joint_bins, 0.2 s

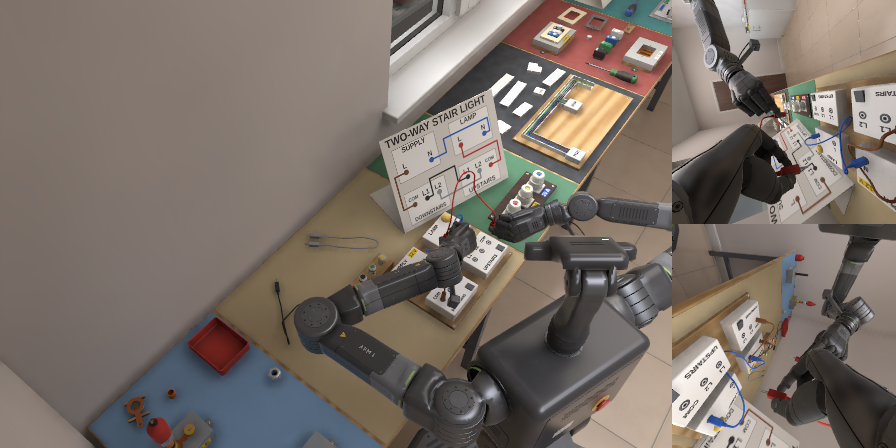R joints 31 93 -35 132 127 -23 -114, 402 -227 185, 81 23 -53, -27 96 2, 2, tips 17 33 125, 16 56 126, 7 45 63, -10 43 56, -22 42 51. L joints 88 25 -85 126 36 -57 -5, 426 -86 209, 81 -14 -57, 18 98 1, 1, tips 16 -35 124, 18 -56 125, 6 -45 63, -10 -43 56, -22 -41 51. Torso joints 273. Base. Camera -217 588 1379, 55 -30 -78, -51 -86 -3

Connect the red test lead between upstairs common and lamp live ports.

115 118 109 111 133 152 100 0 128 131 127 128 125 126 128 128 128 128 128 128 128 128 128 109 93 119 90 88 110 147 0 128 128 128 128 128 128 128 128 128 128 128 128 128 128 128 128 128 128 128
